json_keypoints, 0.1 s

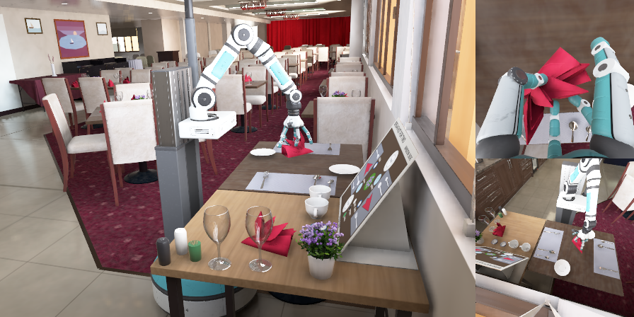R 479 211 118, 0 0 -100, -53 85 0, 46, tips 0 -33 145, 89 -29 145, 20 27 146, -16 21 145, -89 -29 145. Base. Camera 759 -1759 659, -28 91 -30, 96 28 -4
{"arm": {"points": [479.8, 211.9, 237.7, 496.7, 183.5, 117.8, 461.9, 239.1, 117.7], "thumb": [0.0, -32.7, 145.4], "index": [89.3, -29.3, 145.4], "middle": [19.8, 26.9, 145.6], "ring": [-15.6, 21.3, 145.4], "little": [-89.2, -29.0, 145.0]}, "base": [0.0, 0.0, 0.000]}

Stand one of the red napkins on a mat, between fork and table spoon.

{"arm": {"points": [487.0, 248.9, 237.9, 503.4, 229.6, 117.8, 469.5, 267.9, 117.9], "thumb": [0.0, -27.9, 144.0], "index": [89.5, -29.5, 144.9], "middle": [16.8, 22.5, 143.8], "ring": [-13.0, 17.8, 143.7], "little": [-90.2, -29.0, 145.0]}}
